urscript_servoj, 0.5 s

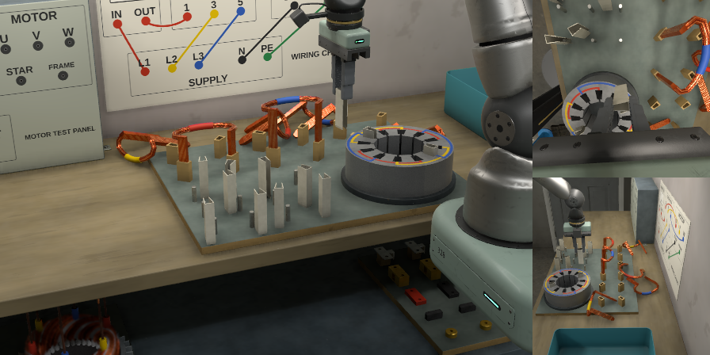R joints 70 19 -11 113 5 48 -90, 123 -444 990, 0 0 -100, 10 -100 0, 22. Torso joints 532. Base. Camera 739 982 1532, -28 -86 -42, -95 32 -2
servoj([1.2207, 0.3395, -0.1965, 1.9767, 0.0942, 0.8341, -1.5659])
rq_move(204)
set_torso([0.532])
set_base([0.000, 0.000, 0.0000])

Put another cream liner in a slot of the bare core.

servoj([1.3809, 0.3902, -0.2493, 1.9668, 0.1348, 0.8021, -1.7203])
rq_move(208)
